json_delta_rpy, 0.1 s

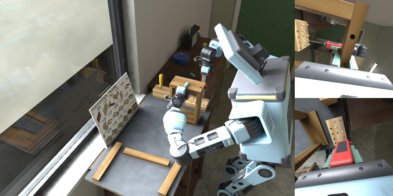R 370 -236 1062, 0 1 -100, 0 -100 -1, 42. L 436 -50 1119, 0 -100 0, 0 0 100, 18. Base. Camera 41 1221 2078, 37 -69 -62, -90 -44 -4

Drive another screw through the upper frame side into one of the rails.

{"right": {"position": {"x": -0.6, "y": 0.5, "z": 14.2}, "grip": 0.29}, "left": {"grip": 0.00}}
